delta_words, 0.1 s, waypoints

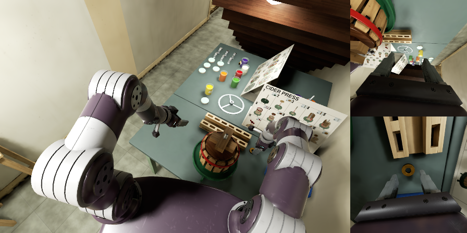R 475 920 404, 0 100 -1, 52 1 85, 58. L 20 675 456, 51 74 43, -66 1 75, 74. Base. Camera 969, 0 82 57, 100 0 0

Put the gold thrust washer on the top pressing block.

R right 0 tipaway 0 L left 1 cw 1 B500500500
